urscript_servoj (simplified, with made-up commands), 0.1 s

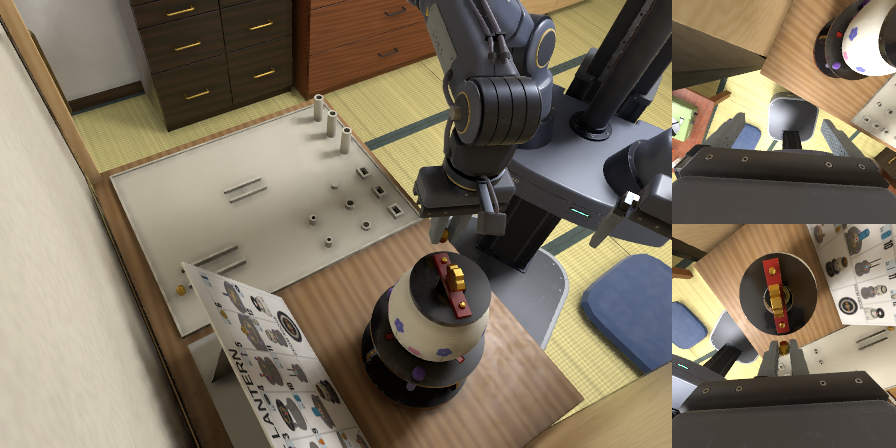R joints 11 44 50 75 -49 88 -1, 530 -123 313, 0 1 -100, 66 -75 -1, 15. L joints -27 20 -5 95 -17 74 28, 430 118 339, 0 0 -100, 0 -100 0, 110. Torso joints 524. Base. Camera 954 -69 861, -51 -28 -81, -55 83 7
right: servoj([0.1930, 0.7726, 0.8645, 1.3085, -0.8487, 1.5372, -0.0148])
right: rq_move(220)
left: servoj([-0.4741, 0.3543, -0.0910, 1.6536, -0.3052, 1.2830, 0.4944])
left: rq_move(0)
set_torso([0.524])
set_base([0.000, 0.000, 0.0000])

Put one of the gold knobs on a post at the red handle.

right: servoj([0.1147, 0.8316, 0.8444, 1.1932, -0.8742, 1.5856, -0.0558])
right: rq_move(255)
set_base([0.000, 0.000, -0.0001])
